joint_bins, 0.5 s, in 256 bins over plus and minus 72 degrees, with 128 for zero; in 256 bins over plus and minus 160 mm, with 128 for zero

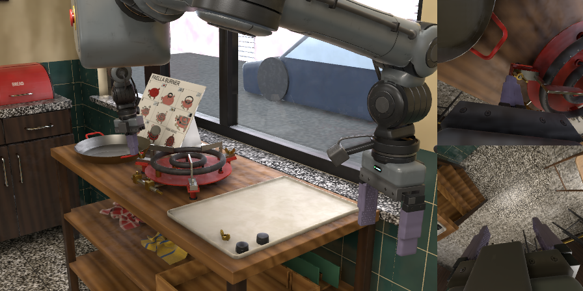R joints -30 91 13 108 -74 -5 108, 336 -519 1117, 0 0 -100, 0 -100 0, 94. L joints 43 98 -122 97 -5 5 -43, 93 596 932, 11 -10 -99, 77 -62 15, 0. Torso joints 648. Base. Camera -125 -1126 1484, 28 91 -30, 95 -30 -1

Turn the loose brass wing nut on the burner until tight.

128 128 128 128 128 128 128 255 131 124 136 123 117 130 130 0 128 128 128 128
